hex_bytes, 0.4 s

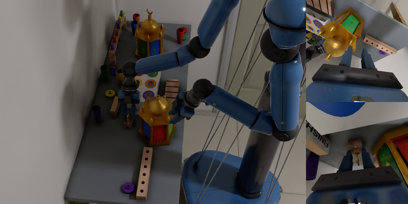R -116 1361 1169, -6 87 -50, 99 0 -12, 30. L 79 1190 1021, -44 88 16, 5 21 -98, 30. Base. Camera 1404, 0 73 68, 100 0 0

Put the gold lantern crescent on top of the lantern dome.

7FD8007F9800800800FC3800800800800800800AD4800800800
